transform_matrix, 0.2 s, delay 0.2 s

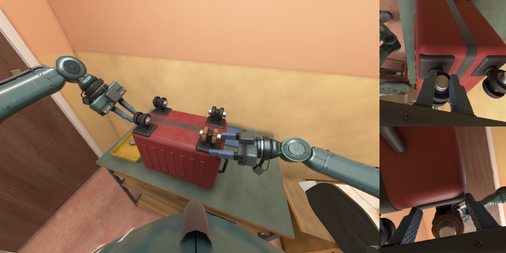R 401 -73 273, 29 93 -23, -95 30 0, 68. L 495 231 310, 8 -57 -82, 91 -28 29, 21. Base. Head 2 41. Camera 114 3 592, 76 3 -65, 3 -100 0
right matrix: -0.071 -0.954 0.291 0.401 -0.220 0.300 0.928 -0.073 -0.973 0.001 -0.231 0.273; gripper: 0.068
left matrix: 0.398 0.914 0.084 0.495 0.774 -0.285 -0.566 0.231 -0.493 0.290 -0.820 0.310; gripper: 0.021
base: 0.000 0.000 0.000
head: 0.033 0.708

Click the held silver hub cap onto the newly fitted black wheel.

right matrix: -0.072 -0.951 0.299 0.405 -0.218 0.308 0.926 -0.063 -0.973 0.001 -0.230 0.274; gripper: 0.058
left matrix: 0.404 0.911 0.079 0.490 0.770 -0.293 -0.567 0.215 -0.493 0.290 -0.820 0.310; gripper: 0.000
